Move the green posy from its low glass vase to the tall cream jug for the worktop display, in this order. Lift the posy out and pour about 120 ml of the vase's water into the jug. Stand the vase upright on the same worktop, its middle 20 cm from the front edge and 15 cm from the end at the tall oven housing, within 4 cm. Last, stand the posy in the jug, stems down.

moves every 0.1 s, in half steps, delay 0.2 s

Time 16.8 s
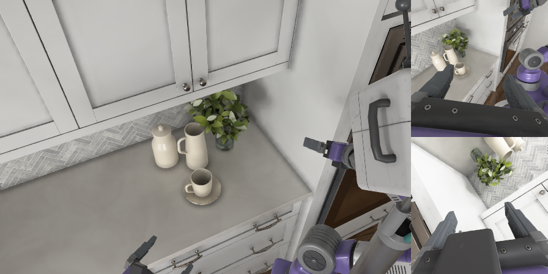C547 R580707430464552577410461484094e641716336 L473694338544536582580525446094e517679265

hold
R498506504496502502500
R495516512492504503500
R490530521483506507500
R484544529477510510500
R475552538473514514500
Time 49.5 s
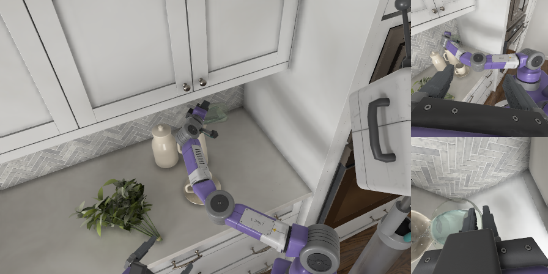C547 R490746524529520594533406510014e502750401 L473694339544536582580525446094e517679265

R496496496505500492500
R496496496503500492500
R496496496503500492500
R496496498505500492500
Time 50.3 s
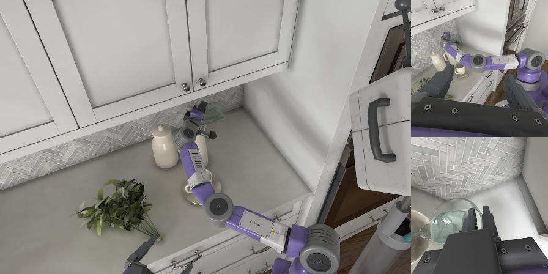C547 R489746523530514594526404506014e502753401 L473694339544536582580525446094e517679265

R496494496505500492500
R496496498505500492500
R496496498505500492500
R496494498504500494500
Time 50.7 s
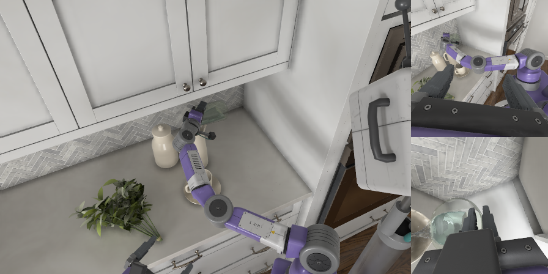C547 R488745522530510595521402503014e502755401 L473694338544536582580525446094e517679265

R496494496504500494500
R496494496505500492500
hold
R498496498502500496500
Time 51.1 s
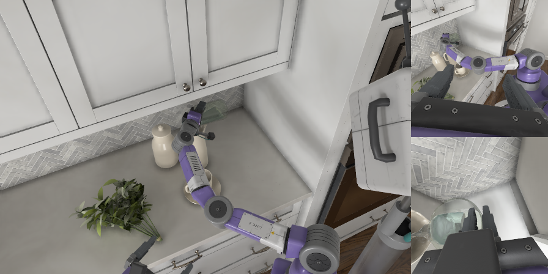C547 R487745522531506595518402501014e502756401 L473694338544536582580525446094e517679265

hold
hold
hold
hold
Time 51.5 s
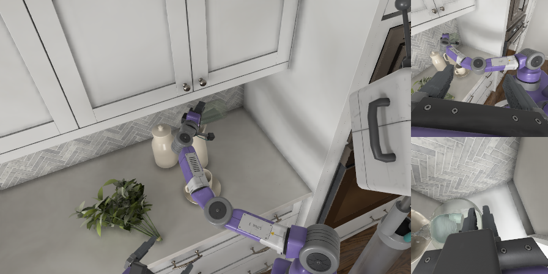C547 R487744522531505595516401500014e502757400 L473694339544536582580525446094e517679265

R502498500
R504500502498500502500
R508502505495500510500
R513502507491500517500
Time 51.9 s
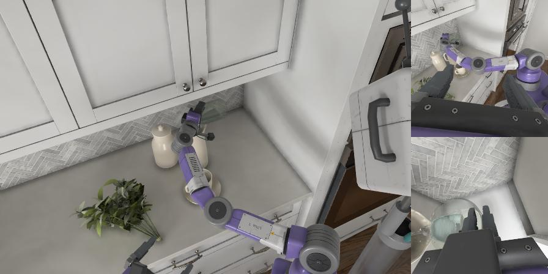C547 R487745522531505595516401500014e502756401 L473694338544536582580525446094e517679265

R519504508486500525500
R523504510484500529500
R525506510484500531500
R531506514483500533500
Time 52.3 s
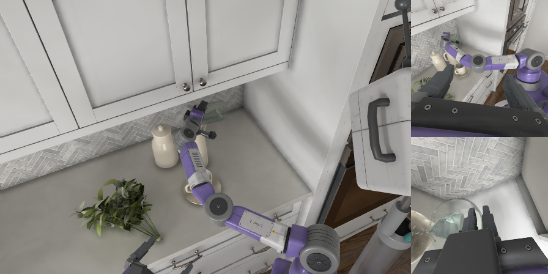C547 R490746524529519594532406509014e503749401 L473694339544536582580525446094e517679265

R535506517483500533500
R539506517484500531500
R537506515484500529500
R531508510486500523500
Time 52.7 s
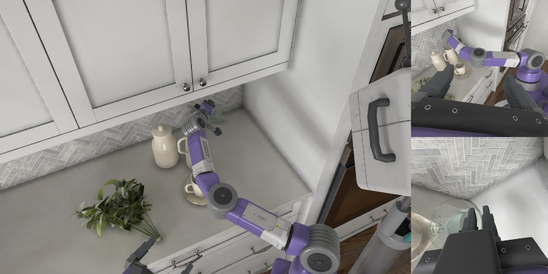C547 R497748527522538590554418521014e505738404 L473694338544536582580525446094e517679265

R523508508491500517500
R512506505495500510500
hold
R500498498500500500500
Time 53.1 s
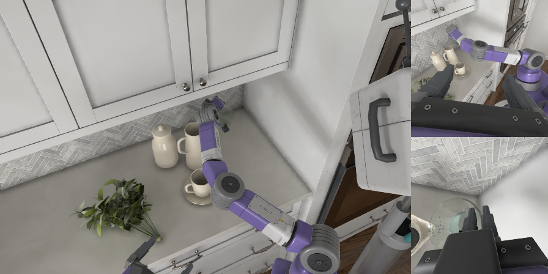C547 R503750530515549586566431528014e508732406 L473694338544536582580525446094e517679265

R500496498
hold
hold
hold
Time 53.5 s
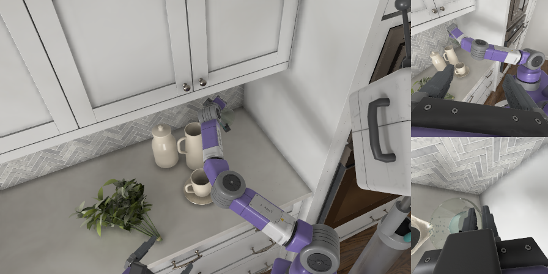C547 R503750530514550586567431529014e509731407 L473694338544536582580525446094e517679265

hold
hold
hold
hold
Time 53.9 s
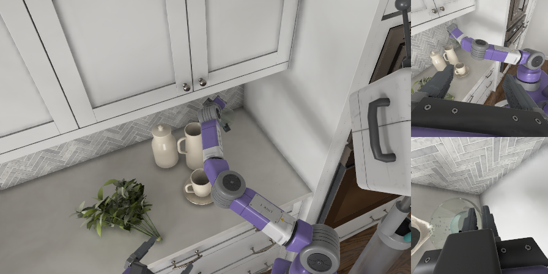C547 R503750530514550586566431529014e509731407 L473694338544536582580525446094e517679265

hold
hold
hold
hold
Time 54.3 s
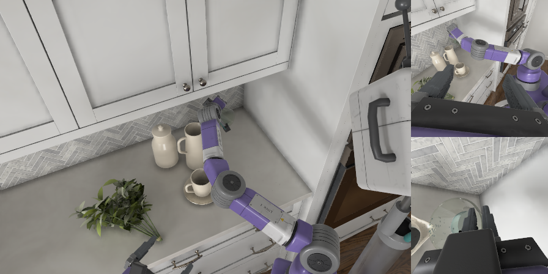C547 R503750530514550586566431529014e509731407 L473694339544536582580525446094e517679265

hold
hold
hold
hold
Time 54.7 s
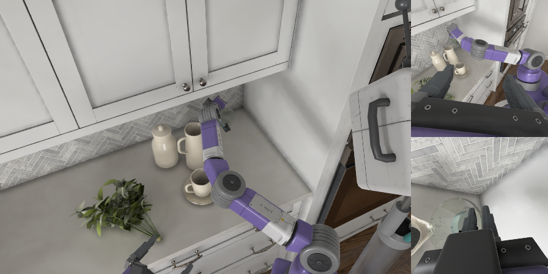C547 R503750530514550586566431529014e509731407 L473694339544536582580525446094e517679265

hold
hold
hold
hold
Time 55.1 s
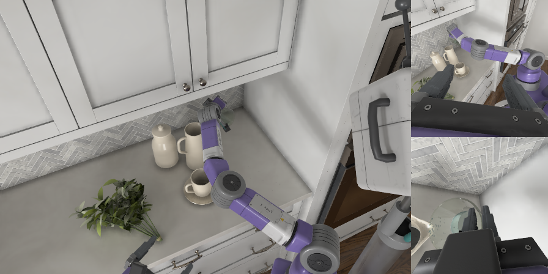C547 R503750530514550586566431529014e509731407 L473694338544536582580525446094e517679265

hold
hold
hold
hold
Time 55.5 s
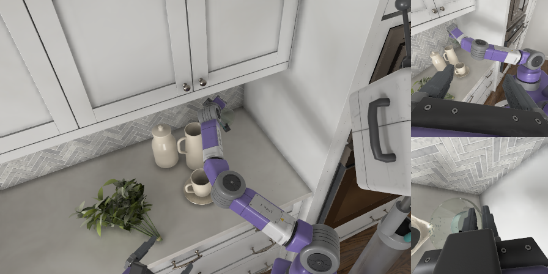C547 R503750530514550586566431529014e509731407 L473694339544536582580525446094e517679265

hold
hold
hold
hold
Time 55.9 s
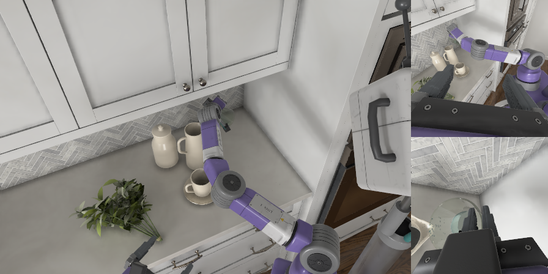C547 R503750530514550586566431529014e509731407 L473694339544536582580525446094e517679265

hold
hold
hold
hold
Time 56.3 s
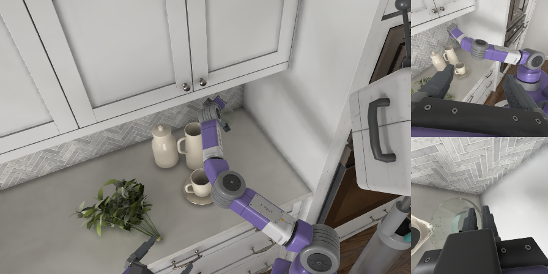C547 R503750530514550586566431529014e509731407 L473694338544536582580525446094e517679265

hold
hold
hold
hold
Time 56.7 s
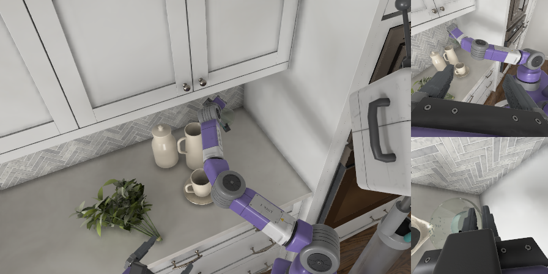C547 R503750530514550586566431529014e509731407 L473694338544536582580525446094e517679265

hold
hold
hold
hold
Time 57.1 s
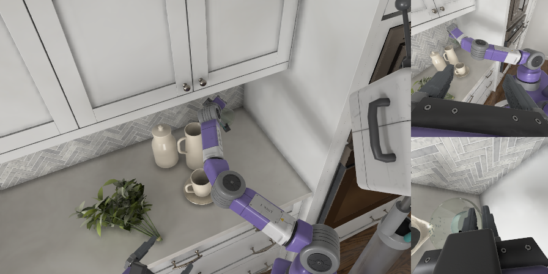C547 R503750530514550586566431529014e509731407 L473694338544536582580525446094e517679265

hold
hold
hold
hold
